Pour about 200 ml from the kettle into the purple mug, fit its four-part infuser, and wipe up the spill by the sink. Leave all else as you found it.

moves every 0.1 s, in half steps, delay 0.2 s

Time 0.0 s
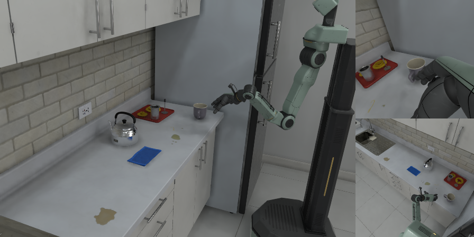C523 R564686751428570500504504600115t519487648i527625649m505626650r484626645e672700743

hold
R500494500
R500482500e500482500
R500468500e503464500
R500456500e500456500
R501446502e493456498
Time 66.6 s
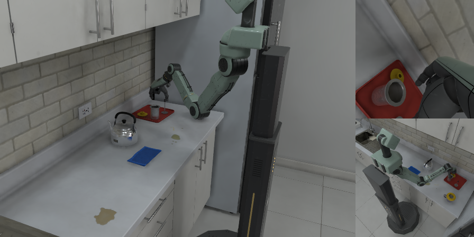C523 R472691802510594532404501529061t520501649i520610650m508553589r486549580e537675716

R487500500
hold
hold
hold
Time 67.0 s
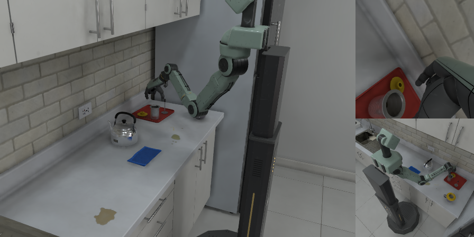C523 R468691802508595532403500525061t520501649i520610650m508553589r486549580e535674716

R502508499
R502518499
R502532499
R502542499
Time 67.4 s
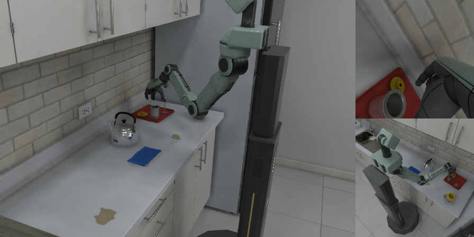C523 R468693802508595532403500525061t520501649i520610650m508553589r486549580e536675716

R503544498
R502538499
R500528500
R499520498
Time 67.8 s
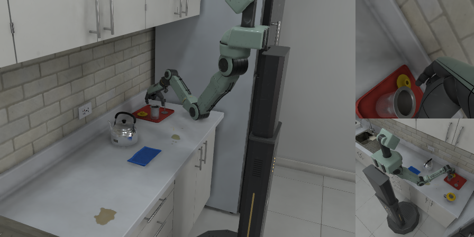C523 R469702802508595532403500525061t520501649i520610650m508553589r486549580e538677713

R500512497
hold
hold
Ri500499500
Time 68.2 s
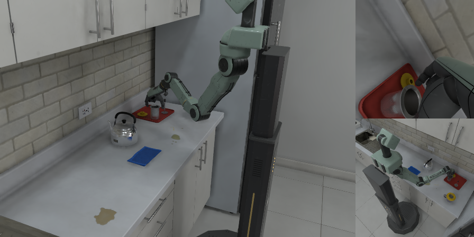C523 R469705801508595532403500525061t520501649i520610650m508553589r486549580e538678712

Rt500504500i500496500
Rt500507500i500493500
Rt500510500i500490500
Rt500510500i500489500
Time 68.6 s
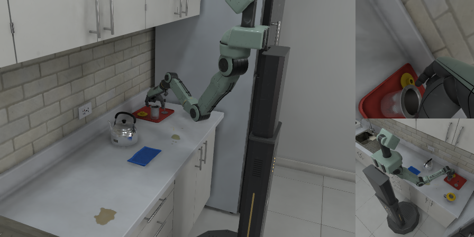C523 R469705801508595532403500525056t520505649i520606650m508553589r486549580e538678712

Rt500510500i500491500
Rt500508500i500496500
Rt500502500i500496500
Rt500506499i501491499m500500496r500500497
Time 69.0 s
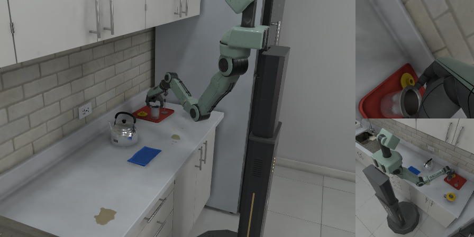C523 R469705801508595532403500525043t520513649i519598650m508553589r486549580e538678712

Rt501511499i502485499
Ri501487499m500500496r500500496
Rt500516499i501485499m500500496r500500497
Rm500500496r500500497
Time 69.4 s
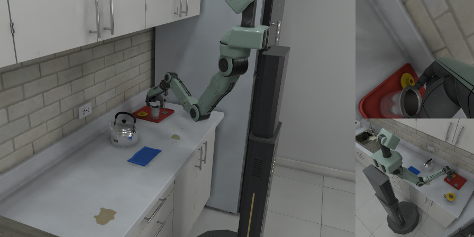C523 R469705801508595532403500525043t520513649i520596650m508553585r486549576e538678712

Rm500500496r500500497
Rm500500496r500501497
R500498500
R500490500t501515499m500500497r500501497
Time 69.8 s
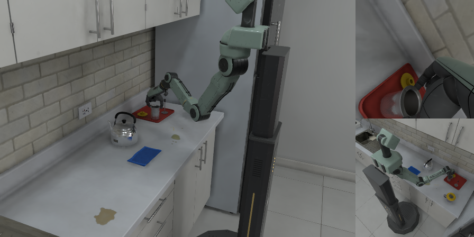C523 R469705801508595532403500525043t519513649i519596650m508553580r486549572e538678712

R500476500m500501497r500501497
R503456500
R511440502500502500500r500501498
R531428505500510500500
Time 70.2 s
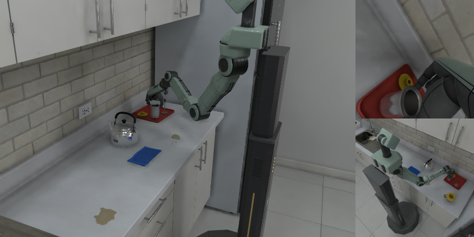C523 R469700801508594532403499525043t519513649i519596650m508554576r486550569e538677713

R556424508500518500500
R577438510499524498500
R590456513499528498500
R597466513499530498500
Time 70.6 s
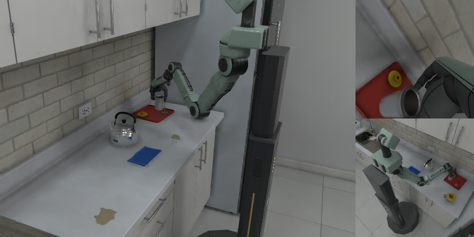C523 R480684803511594531407499536043t519513649i519596650m508554576r486551568e539676716

R597466513499530498500
R598466514499530498500
R598466514499530498500
R600466513499530498500
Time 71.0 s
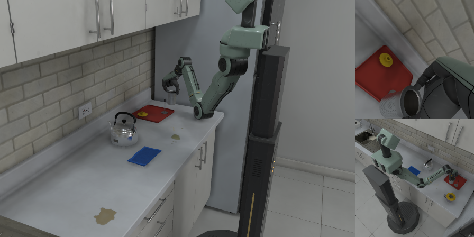C523 R501677805518595527417499556043t519513649i519596650m508554576r486551568e546677717

R600466513499530498500
R598466514499530498500
R598466514500530497500
R598468514500530497500
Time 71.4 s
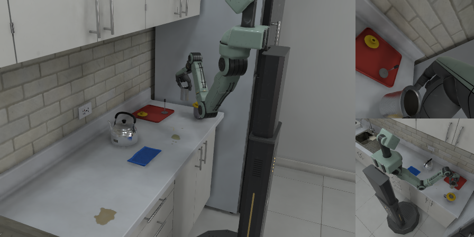C523 R523669808523595522432499573043t519513649i519596650m508554576r486551568e552676721

R592474514499530498500
R570502510499524498500
R545530507500514497500
R522536503500506497500t502516499i501485498r500501499
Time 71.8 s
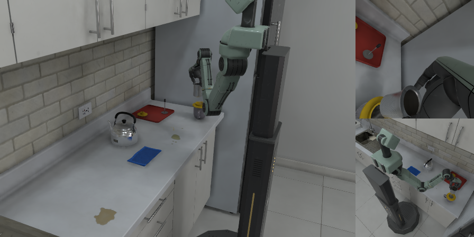C523 R543665811527595517448500586043t519513649i519596650m508554576r486551568e558675724

R506528501
R499514498
R499504498500500500500
hold
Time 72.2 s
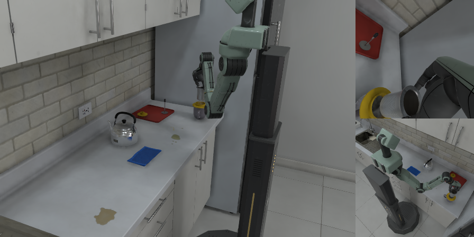C523 R546671811529594516451500587043t520513649i519596650m508554576r486552567e559678720

hold
R500506500
R500512500
R501520502
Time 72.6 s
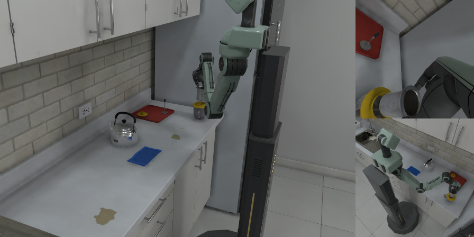C523 R546672811529594516451500587043t520513649i519596650m508554576r486552567e559678720

R501524502
R500524500
R500522500
R500520500t500516499
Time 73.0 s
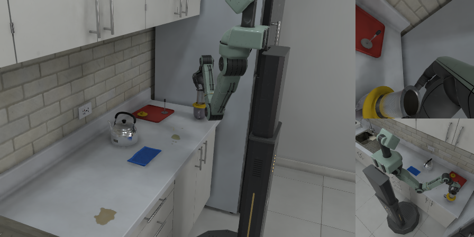C523 R546676811529594516451500587043t520513649i519596650m508554576r486552567e560680717

R500520500
R500528497
R500536497
R500540500
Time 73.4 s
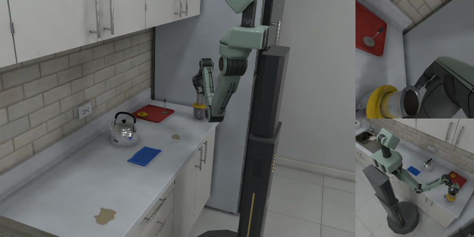C523 R546682811529594516451500587043t520513649i519596650m508554576r486552567e560682714

R500542500
R499544498
R499542498
R502534499
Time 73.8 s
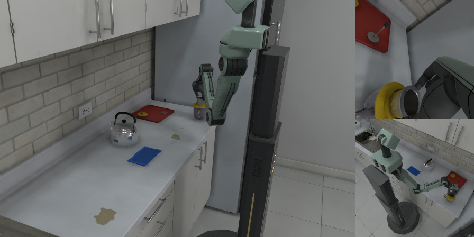C523 R546691811529594516451500587043t520513649i519596650m508554576r486552567e561685709

R500524500
R500518500
R500514500
Rt499516498i502485498
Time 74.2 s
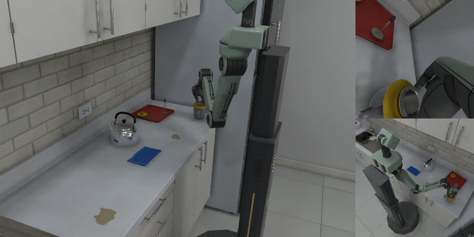C523 R546697811529594516451500587043t520513649i519596650m508554576r486552567e562687706

hold
hold
hold
Rt500508500i501493500
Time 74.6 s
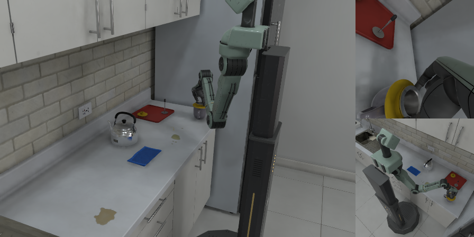C523 R546698811529594516451500587043t519513649i519596650m508554576r486552567e562687706

Rt501500500i499500500
Rt500499500i500501500
hold
Rt500499500i501500500
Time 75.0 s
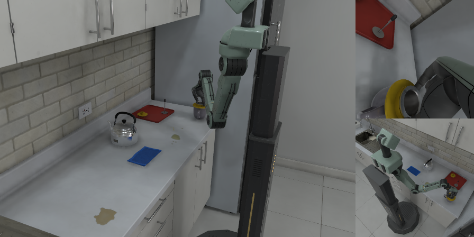C523 R546698811529594516451500587045t519511649i518598650m508554576r486552567e562687706

R500500500i500501500
Rt500495500i500505500m500500501r500500501
Rt500493500i500509500m500499506r500498505
Rm500498509r500499506
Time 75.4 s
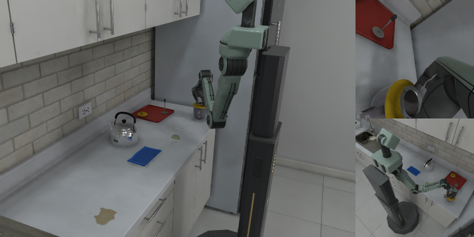C523 R546698811529594516451500587048t519510649i519599650m508554576r486552567e562687706

Rt500498500m500498509r500499506
Rm500500507r500499506
Rr500499505
R499496498m500501503r500498505
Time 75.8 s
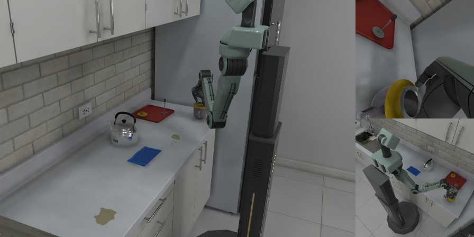C523 R546698811529594516451500587056t519504649i519607650m508552587r486550575e562687706

R500486500t501500500
R498470501
R496452501
R476448505500492500500t500504500i500496500
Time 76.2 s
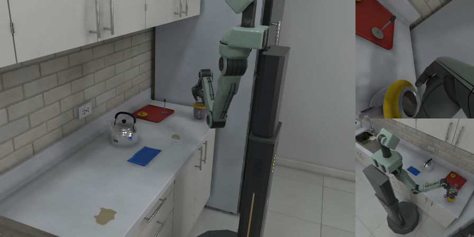C523 R546695811529594516451500587056t519505649i519607650m508553590r486548580e562686707

R444460515500482500500t500507500i500493500
R418478521500476500500t500510500i500490500
R407494522500472500500t500511500i500489500
R405502523500470500500t500511500i500489500
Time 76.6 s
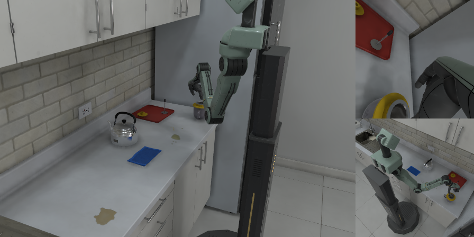C523 R535686814527594519441500581046t520511649i519600650m508553590r486548580e557682714

R405504523501470502500t500510500i500489500
R405502523503470500500t500509500i501489500
R403502524503470500500t500509500i500495500
R403504524501470502500t500508500i500495500
